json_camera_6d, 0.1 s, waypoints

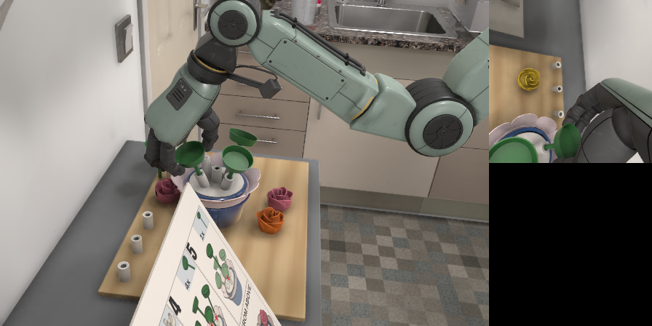R -94 -15 851, 4 49 87, -81 53 -26, 45, tips 20 23 149, 30 85 150, 9 88 150, -13 52 68. Camera 603, 5 -85 -52
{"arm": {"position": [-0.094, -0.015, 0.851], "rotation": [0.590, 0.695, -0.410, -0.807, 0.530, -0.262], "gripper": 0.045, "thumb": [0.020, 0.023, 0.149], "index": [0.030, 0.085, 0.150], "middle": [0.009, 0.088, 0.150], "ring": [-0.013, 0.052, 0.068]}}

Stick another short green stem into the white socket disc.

{"arm": {"position": [-0.094, -0.016, 0.851], "rotation": [0.606, 0.682, -0.410, -0.795, 0.540, -0.276], "gripper": 0.031, "thumb": [0.020, 0.026, 0.149], "index": [0.030, 0.084, 0.150], "middle": [0.009, 0.087, 0.150], "ring": [-0.013, 0.051, 0.068]}}
